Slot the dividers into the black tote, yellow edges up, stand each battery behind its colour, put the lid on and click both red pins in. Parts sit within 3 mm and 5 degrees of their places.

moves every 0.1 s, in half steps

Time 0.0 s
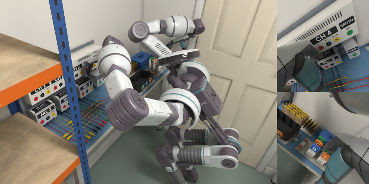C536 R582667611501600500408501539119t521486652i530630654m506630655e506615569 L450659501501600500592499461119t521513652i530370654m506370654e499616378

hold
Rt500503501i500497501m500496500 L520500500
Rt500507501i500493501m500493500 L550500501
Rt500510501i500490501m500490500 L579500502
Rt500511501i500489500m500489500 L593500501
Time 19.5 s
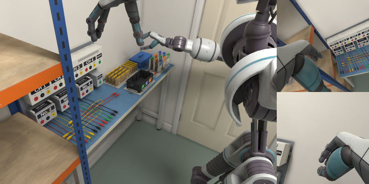C536 R514640576422561509451429550013t521542653i530574655m506575654e682642540 L489559397500600500596500473119t521514652i530370654m506370654e564484287

hold
R500502500500502500500
hold
hold
hold
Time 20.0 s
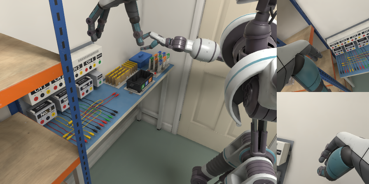C536 R514641576422561510451429551013t521542653i530574655m506575654e682642539 L489559397500600500596500473119t521514652i530370654m506370654e564484287

Re497516490
Re492534481
R502500502e487544473
Re485548469
Re481552466
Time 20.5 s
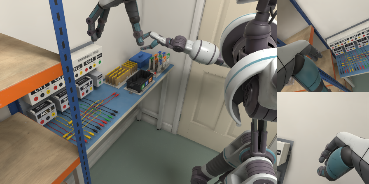C536 R514641576422561510451429551013t521542653i530574655m506575654e679650534 L489559397500600500596500473119t521514652i530370654m506370654e565484287

R500500500e476554464
Re474556462
R500498502e470558459
Re466560455
Re459562452
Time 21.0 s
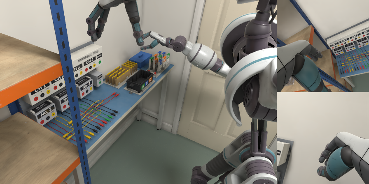C536 R514641576422562510451429551013t521542653i530574655m506575654e672665524 L489559397500600500596500473119t521514652i530370654m506370654e565484287

R502500500e453564448
R502500502e444566445
R500498502502500500500e436564440
R500498502e426564437
Re426556439
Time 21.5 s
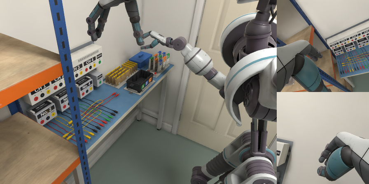C536 R514641576422561510450429550013t521542653i530574655m506575654e657681509 L489559397500600500596500473119t521514652i530370654m506370654e565484287

hold
hold
hold
hold
hold
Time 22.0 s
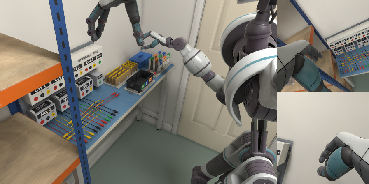C536 R514641576422562510450429550013t521542653i530574655m506575654e651685505 L489559397500600500596500473119t521514652i530370654m506370654e564484287

R480522498501502488500e478504504
R459546496500502476500e459504514
R445560495499500468500e450500525
R441564498501500466500
R441562498501500466500
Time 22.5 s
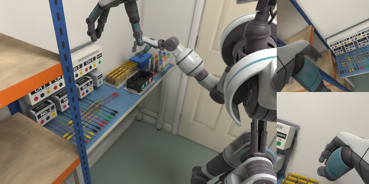C536 R503654575438578510436442550013t521542653i530574655m506575654e642685509 L489559397500600500596500473119t521514652i530370654m506370654e565484287

R443564495501500464500
R443564495501500464500
R441564496501500466500
R439566496501502466500
R441566496501502464500
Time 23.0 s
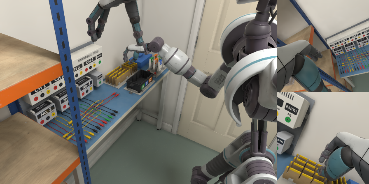C536 R489672573466593511421465550013t521542653i530574655m506575654e627681518 L489559397500600500596500473119t521514652i530370654m506370654e565484287

R443560495501500466500
R451552497499500472500
R472532497500500484500
R490512499
hold
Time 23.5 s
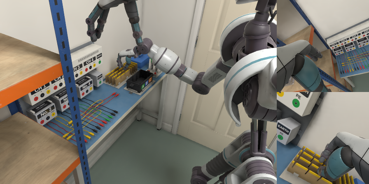C536 R481682572482598511416479550013t521542653i530574655m506575654e614678522 L489559397500600500596499473119t521514652i530370654m506370654e564484287

hold
R502518500498500500500
R500536500
R500546500498502500500
R500544502e504514478
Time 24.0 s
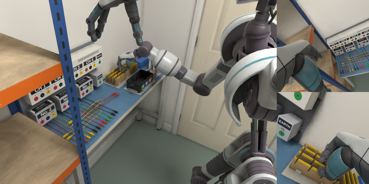C536 R481688572482598510416480551013t521542653i530574655m506575654e616679521 L489559397500600500596500473119t521514652i530370654m506370654e564485287

R500546500
R500542500500500500500t500502500i500498500m500498500
R498528500t500505500i500495500m500495500
Rt500505500i500495500
Rt500505500i500495500m500495500
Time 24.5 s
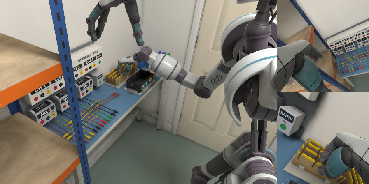C536 R481696573482598510416480551004t522546653i530570655m506570654e616681517 L489559397500600500596500473119t521514652i530370654m506370654e565484287

R500500500t500505500i500494500m500495500
Rt500505500m500495500
Rt500504499i500497499m500499500
Rt501512496i500493497m500498498
Rt502519492i499489494m500495496
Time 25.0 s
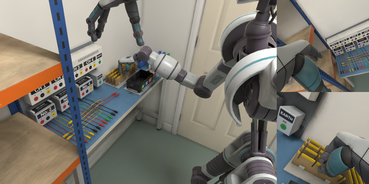C536 R481696573482598510416480551000t522548654i530567655m506568655e616681517 L489559397500600500596500473119t521514652i530370654m506370654e564484287

Rt502521491i499487494m500494496
Rt502521492i499485494m501492497
R500486500
R500466500
R500436500
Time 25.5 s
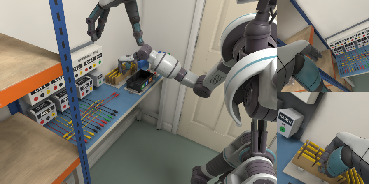C536 R481691573482598510416480551000t521549653i529566654m506567654e616681518 L489559397500600500596500473119t521514652i530370654m506370654e565484287

R502410500
R520404494500500498500
R553422485498500496500
R582456476495500494500
R602484474495500494500
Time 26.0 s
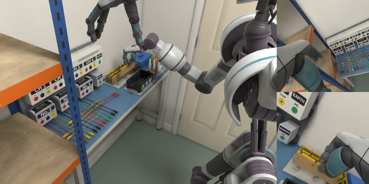C536 R493673570484598509416482552000t521549653i529566654m506567654e619677524 L489559397501600500596499473119t521514652i530370654m506370654e564484287

R604504472495498494500
R596510475495498494500
R569506481497500494500
R533504491
hold
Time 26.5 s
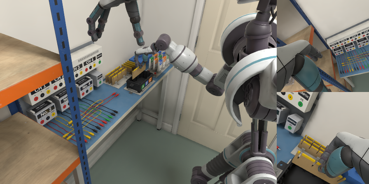C536 R511674565487599507416485552000t521549653i529566654m506567654e637679521 L490559397500600500596500473119t521514652i530370654m506370654e564484287

hold
hold
hold
R502500500
hold
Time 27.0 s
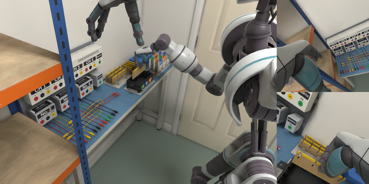C536 R511674565488599507416486552000t521549653i529566654m506567654e637678521 L489559397500600500596500473119t521514652i530370654m506370654e564484287

hold
R500500502
hold
hold
R500510500
R500520502502500502500
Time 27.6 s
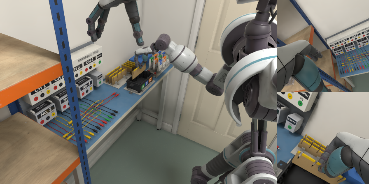C536 R511675565488599507416486552000t521549653i529566654m506567654e637678521 L489559397500600500596500473119t521514652i530370654m506370654e565484287

R500528502
R500534500
R500550500
R500564500
R500568500
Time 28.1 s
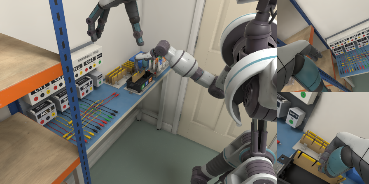C536 R511686566487599507416485552000t521549653i529566654m506567654e640681516 L489559397500600500596500473119t521514652i530370654m506370654e564484287

R500564500
R500540500
R500516500
hold
hold
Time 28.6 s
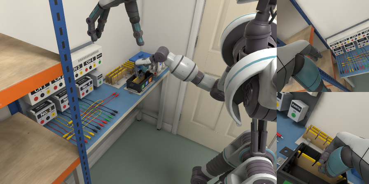C536 R511695565487599507416485551000t521549653i529566654m506567654e642683513 L489559397500600500596500473119t521514652i530370654m506370654e565484287

Rt502516494i500490496m500495497
Rt501505498i500497499m500498499
Rt500499500i500501500m500501500
hold
Ri500501500m500501500
Rt500499500i500501500m500501500
Rt500497500i500503500m500503500
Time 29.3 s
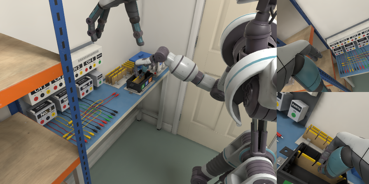C536 R511695565487599507416485551002t521547653i529569655m506569655e642683513 L489559397500600500596500473119t521514652i530370654m506370654e564484287

Ri500503500m500504500
Rm500503500
hold
R500496500i500501500
R500484500e494502501
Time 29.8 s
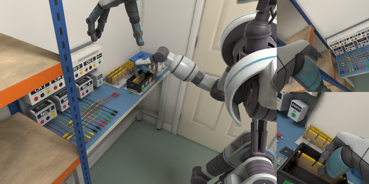C536 R511694565487599507416485551008t521544653i529572655m506572655e642683513 L489559397500600500596500473119t521514652i530370654m506370654e564484287

R496468502t500499500i500501500m500501500
R479452508t500498500i500502500m500502500
R455444514502500502500
R428466523
R406494529500500504500
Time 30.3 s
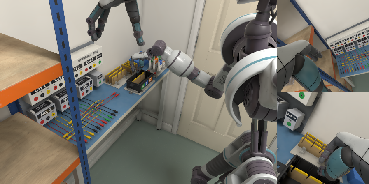C536 R503684568486599508416484551012t521542653i529574655m506574655e632681518 L490559397500600500596500473119t521514652i530370654m506370654e565484287

R397508532500500504500
R397510532503502506500
R405508531
R420506526503500506500
R453502515
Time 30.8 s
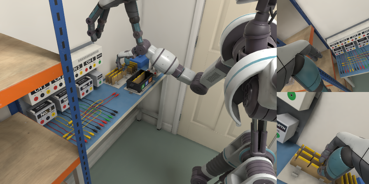C536 R477686576483598509416481552012t521542653i529574655m506574655e610678522 L489559397500600500596500473119t521514652i530370654m506370654e565484287

R482502504
hold
hold
R502520500
R500538498
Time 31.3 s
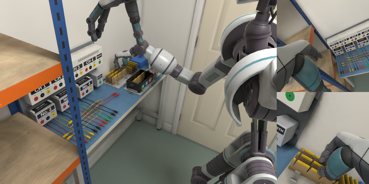C536 R475687576482598510417480551012t521542653i529574655m506574655e608678521 L489559397500600500596500473119t521514652i530370654m506370654e565484287

R500550498
R498542500t500502500i500498500m500498500
R498528500t500506500i500494500m500495500
R498510500
Rt500505500i500494500m500495500
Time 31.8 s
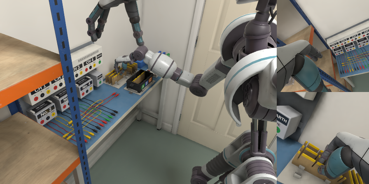C536 R475696576482598510417480551004t521546653i529570655m506570655e610680519 L489559397500600500596500473119t521514652i530370654m506370654e564484287

Rt500505500i500495500m500495500
Rt500501500i500498500m500499500
Rt501508497i500494497m500498498
Rt502516494i500490495m500496497
Rt503522491i500486494m500494496
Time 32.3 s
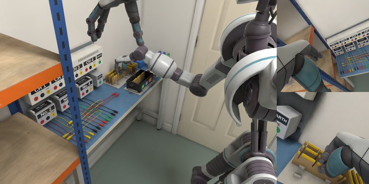C536 R475696576482598510417480551000t521548653i530567655m506568654e610680519 L489559397500600500596500473119t521514652i530370654m506370654e564484287

Rt502520492
Rt502520492m500494497
R498500500
hold
hold
